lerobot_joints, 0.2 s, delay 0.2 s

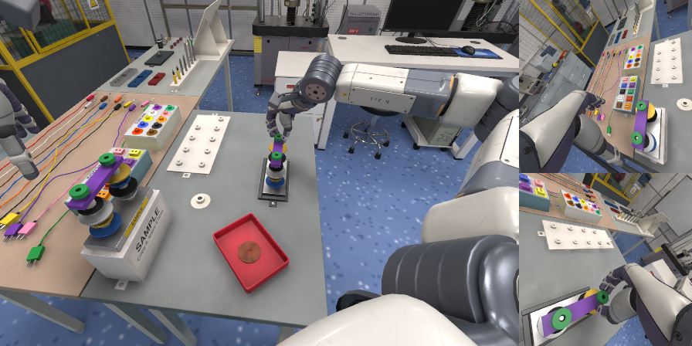R joints 117 80 -118 109 -107 56 -144, 538 -418 139, 0 0 -100, 100 -4 0, 24, tips 15 27 124, 24 67 125, 6 66 125, -10 40 66, -22 39 60. L joints 105 29 -72 106 73 -101 73, 524 63 328, 0 0 -100, -100 0 0, 96, tips 15 12 123, 21 -106 124, 4 -106 125, -13 -107 122, -28 -104 102. Torso joints 604. Base. Head -36 45. Camera 116 -48 539, 58 -42 -70, -58 -81 0
{"right_j1.pos": 117.0, "right_j2.pos": 80.5, "right_j3.pos": -118.4, "right_j4.pos": 108.9, "right_j5.pos": -107.3, "right_j6.pos": 55.5, "right_j7.pos": -143.6, "right_grip.pos": 25, "right_thumb_x.pos": 14.9, "right_thumb_y.pos": 27.4, "right_thumb_z.pos": 124.3, "right_index_x.pos": 23.8, "right_index_y.pos": 67.0, "right_index_z.pos": 125.1, "right_middle_x.pos": 6.4, "right_middle_y.pos": 66.2, "right_middle_z.pos": 125.3, "right_ring_x.pos": -10.2, "right_ring_y.pos": 39.9, "right_ring_z.pos": 66.0, "right_little_x.pos": -21.6, "right_little_y.pos": 38.7, "right_little_z.pos": 59.8, "left_j1.pos": 105.1, "left_j2.pos": 29.0, "left_j3.pos": -72.4, "left_j4.pos": 106.4, "left_j5.pos": 73.2, "left_j6.pos": -101.3, "left_j7.pos": 72.7, "left_grip.pos": 100, "left_thumb_x.pos": 15.1, "left_thumb_y.pos": 12.0, "left_thumb_z.pos": 123.1, "left_index_x.pos": 21.1, "left_index_y.pos": -105.7, "left_index_z.pos": 124.2, "left_middle_x.pos": 4.0, "left_middle_y.pos": -106.2, "left_middle_z.pos": 125.3, "left_ring_x.pos": -12.5, "left_ring_y.pos": -106.9, "left_ring_z.pos": 121.6, "left_little_x.pos": -28.1, "left_little_y.pos": -104.4, "left_little_z.pos": 102.2, "t1.pos": 604.2, "forward.pos": 0.0, "left.pos": 0.0, "turn_left.pos": 0.0, "pan.pos": -35.6, "tilt.pos": 44.5}

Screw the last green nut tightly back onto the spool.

{"right_j1.pos": 111.5, "right_j2.pos": 74.1, "right_j3.pos": -113.5, "right_j4.pos": 111.9, "right_j5.pos": -121.2, "right_j6.pos": 74.2, "right_j7.pos": -103.3, "right_grip.pos": 6, "right_thumb_x.pos": 15.3, "right_thumb_y.pos": 35.6, "right_thumb_z.pos": 122.4, "right_index_x.pos": 23.8, "right_index_y.pos": 63.2, "right_index_z.pos": 125.1, "right_middle_x.pos": 6.5, "right_middle_y.pos": 61.5, "right_middle_z.pos": 124.1, "right_ring_x.pos": -10.2, "right_ring_y.pos": 39.8, "right_ring_z.pos": 65.6, "right_little_x.pos": -21.0, "right_little_y.pos": 39.1, "right_little_z.pos": 58.8, "left_j1.pos": 105.1, "left_j2.pos": 29.0, "left_j3.pos": -72.4, "left_j4.pos": 106.3, "left_j5.pos": 73.2, "left_j6.pos": -101.3, "left_j7.pos": 72.7, "left_grip.pos": 100, "left_thumb_x.pos": 15.1, "left_thumb_y.pos": 12.0, "left_thumb_z.pos": 123.1, "left_index_x.pos": 21.1, "left_index_y.pos": -105.7, "left_index_z.pos": 124.2, "left_middle_x.pos": 4.0, "left_middle_y.pos": -106.2, "left_middle_z.pos": 125.3, "left_ring_x.pos": -12.5, "left_ring_y.pos": -106.9, "left_ring_z.pos": 121.6, "left_little_x.pos": -28.1, "left_little_y.pos": -104.4, "left_little_z.pos": 102.2, "t1.pos": 604.1, "forward.pos": -0.1, "left.pos": 0.0, "turn_left.pos": 0.0, "pan.pos": -35.6, "tilt.pos": 44.5}
